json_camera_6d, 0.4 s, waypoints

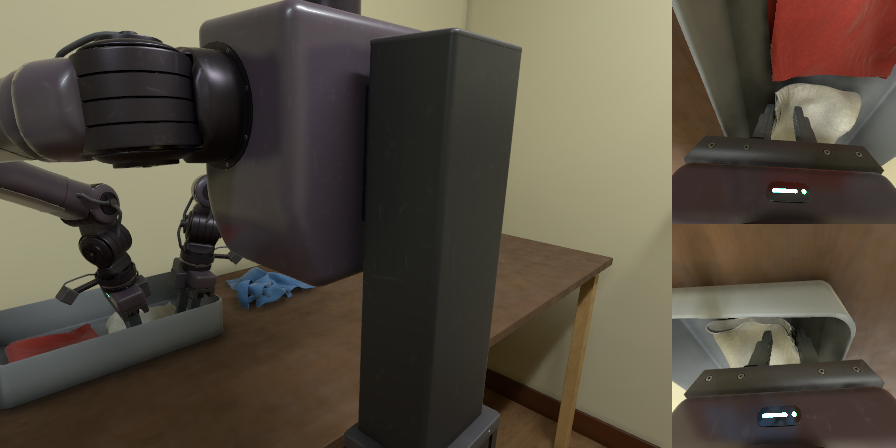R -326 203 944, -25 95 19, 68 31 -67, 34. L -400 218 878, 5 88 46, -68 -31 67, 27. Base. Camera 1271, 2 -97 -25
{"right": {"position": [-0.326, 0.203, 0.944], "rotation": [0.691, 0.042, 0.722, 0.677, 0.313, -0.666], "gripper": 0.034}, "left": {"position": [-0.400, 0.218, 0.878], "rotation": [-0.734, 0.347, -0.583, -0.677, -0.312, 0.666], "gripper": 0.027}, "base": [0.000, 0.000, 0.000]}

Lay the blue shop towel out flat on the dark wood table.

{"right": {"position": [-0.325, 0.203, 0.943], "rotation": [0.691, 0.047, 0.722, 0.677, 0.310, -0.668], "gripper": 0.034}, "left": {"position": [-0.398, 0.218, 0.876], "rotation": [-0.734, 0.348, -0.584, -0.678, -0.309, 0.668], "gripper": 0.034}, "base": [0.000, 0.000, 0.000]}
